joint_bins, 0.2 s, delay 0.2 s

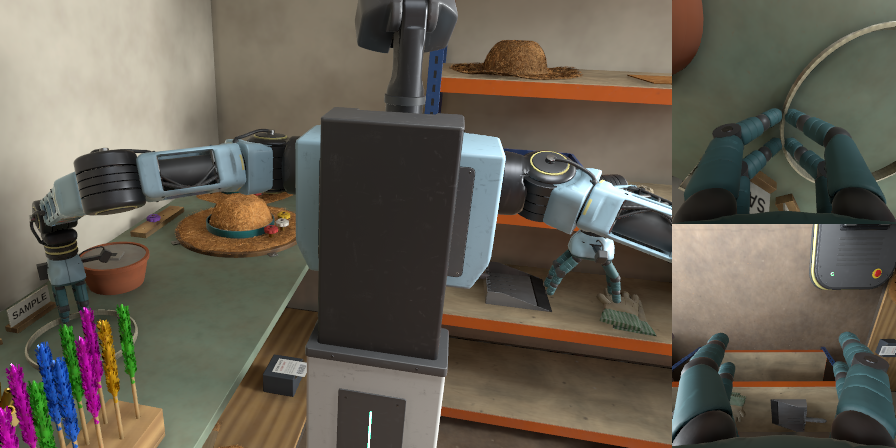R joints 114 117 -123 139 75 -91 -65, 270 -388 846, 0 0 -100, 0 100 0, 112, tips 19 -66 131, 19 66 131, -19 66 131, -19 -66 131. L joints 85 141 -113 90 94 -66 -6, 12 659 779, -2 -3 -100, -68 -73 4, 1, tips 19 8 130, 19 -10 131, -19 -9 131, -19 7 131. Torso joints 636. Base. Camera -823 -69 1386, 91 18 -37, 21 -98 3

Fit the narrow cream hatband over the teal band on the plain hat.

128 128 128 128 128 128 128 255 128 128 128 128 128 128 128 128 128 128 128 128 124 126 133 126 131 121 128 0 128 128 128 128 128 128 128 128 128 128 128 128 128 128 128 128
